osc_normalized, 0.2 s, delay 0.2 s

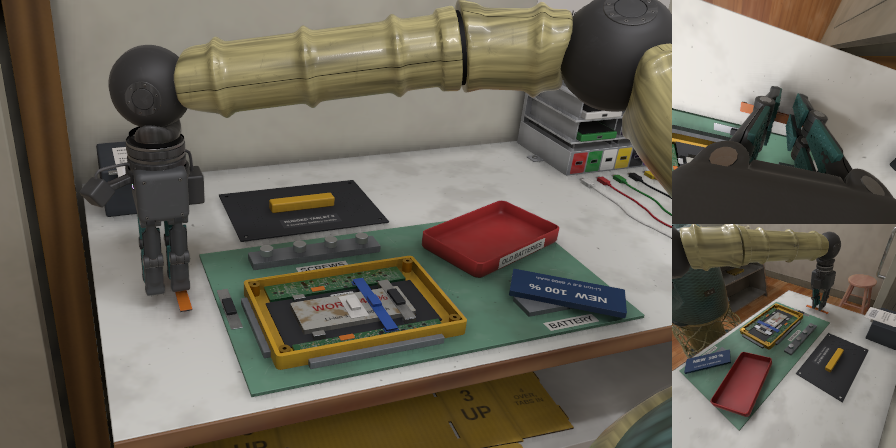R 735 213 36, -1 0 -100, 100 1 -1, 19. Camera -31 285 513, 82 -31 -47, -33 -94 5

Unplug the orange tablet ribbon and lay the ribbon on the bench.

[-0.001, 0.001, -0.010, 0.000, 0.000, 0.000, 0.80]
